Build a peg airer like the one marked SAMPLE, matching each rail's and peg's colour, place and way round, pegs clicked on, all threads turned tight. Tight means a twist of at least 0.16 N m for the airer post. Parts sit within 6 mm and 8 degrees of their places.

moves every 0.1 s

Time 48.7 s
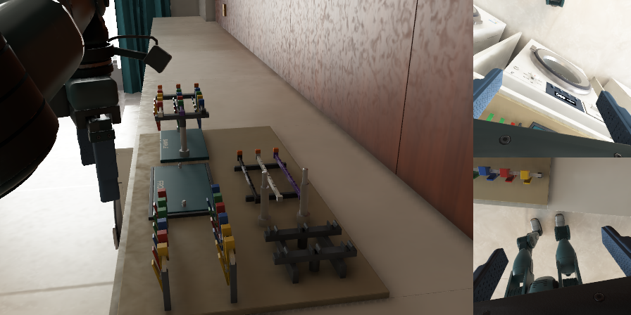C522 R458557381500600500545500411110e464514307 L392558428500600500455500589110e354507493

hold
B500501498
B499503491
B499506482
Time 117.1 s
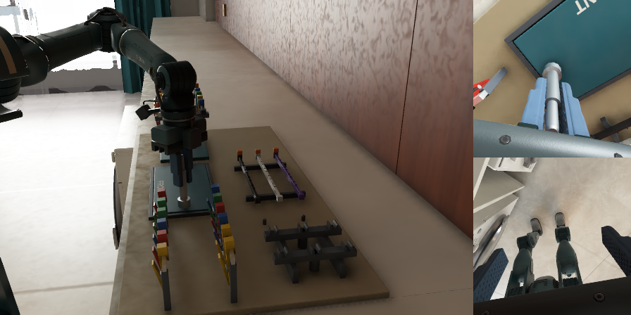C522 R410557333501600500442500419110e348514293 L471601469499600501565499576015e427529526

L501500500500500500510
L501500500500500500509
hold
hold
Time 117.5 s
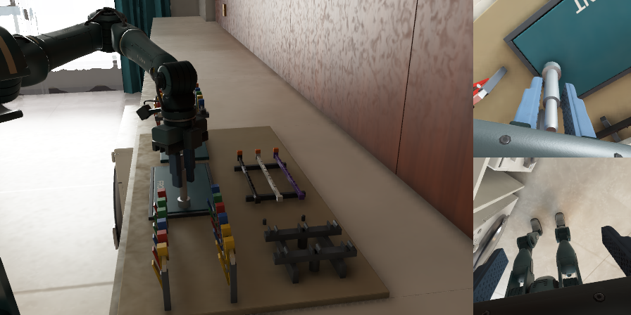C522 R410557333500600500442500419110e348514293 L472601469499600501565499576024e427529526

L499500500500496500500
L500500500500485500500
L500500500500473500500
L500500500500460500500
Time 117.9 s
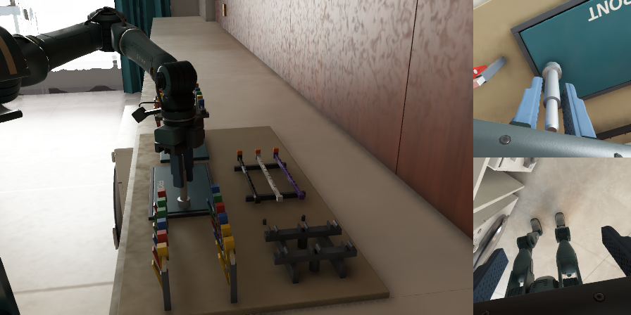C522 R410557333500600500442500419110e348514293 L472601469499600501540499592024e427528526

L500500500500452500500
L500500500500449500500
L500500500500448500500e500503500
L500500500500448500500
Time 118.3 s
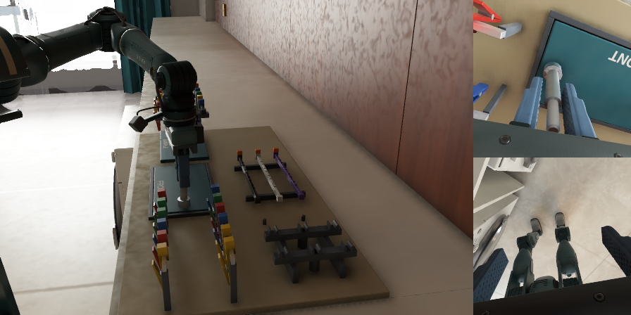C522 R410557333500600500442500419110e348514293 L472601469499600501465499594024e427528526

L500500500500448500500
L500500500500448500500
L500500500500448500500
L500500500500448500500
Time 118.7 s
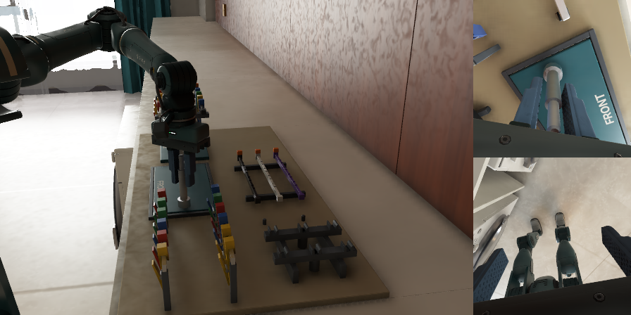C522 R410557333501600500442500419110e348514293 L472601469499600501409499543024e427528526

L500500500500448500500
L500500500500448500500e500503500
L500500500500448500500
L500500500500448500500
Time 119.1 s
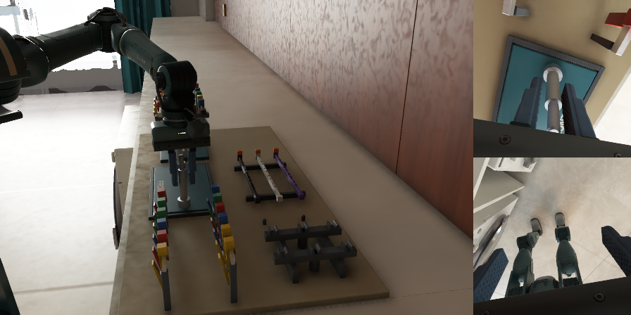C522 R410557333500600500442500419110e348514293 L472601469499600501406500467024e427529526

L499500500500448500500
L500500500500448500500
L500500500500447500500
L500500500500447500500
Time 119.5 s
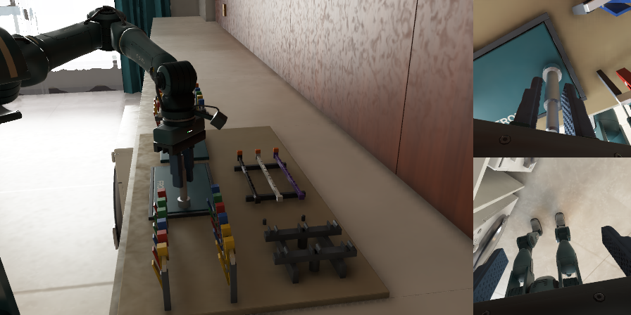C522 R410557333501600500442500419110e348514293 L472601469499600501456501410024e427528526

L500500500500448500500e500502500
L500500500500448500500
L500500500500448500500
L500500500500448500500
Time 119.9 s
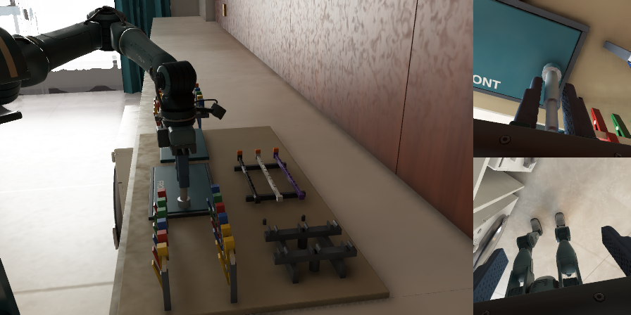C522 R410557333500600500442500419110e348514293 L472601469500600501532501405024e427528526

L500500500500448500500
L500500500500448501500e501503500
L500500500500450501500
L500500500500459500500
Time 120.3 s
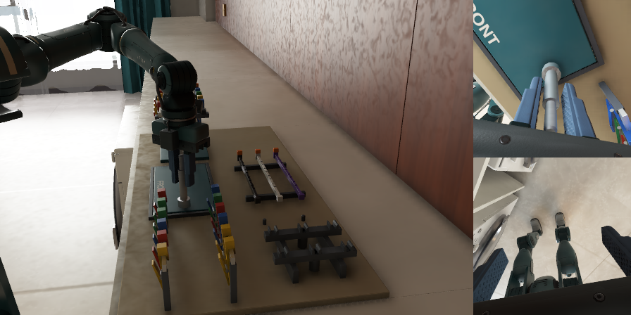C522 R410557333501600500442500419110e348514293 L472601469499600501588501452024e427528526

L500500500501472500500
L500500500501485500500
L500500500500495500500
hold
